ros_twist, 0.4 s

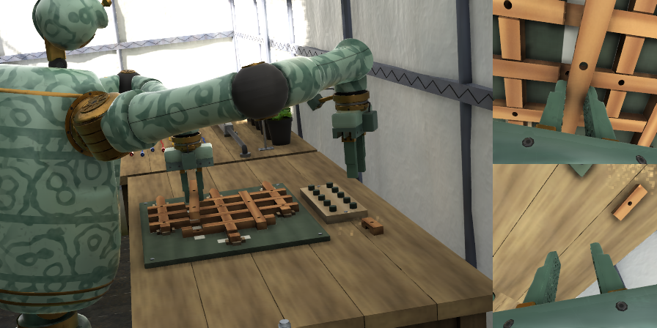R 521 -425 155, 0 0 -100, 88 48 0, 37. L 401 16 53, 1 1 -100, 85 -52 1, 21. Base. Camera -448 -1486 515, 54 81 -23, 81 -57 -10

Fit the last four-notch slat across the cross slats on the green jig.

right_twist: {linear: {x: 0.000, y: -0.001, z: 0.000}, angular: {x: 0.00, y: 0.00, z: 0.00}}
right_gripper: {position: 0.037}
left_twist: {linear: {x: 0.000, y: 0.000, z: 0.000}, angular: {x: 0.00, y: 0.00, z: 0.00}}
left_gripper: {position: 0.000}
cmd_vel: {linear: {x: -0.039, y: -0.120}, angular: {z: 0.225}}
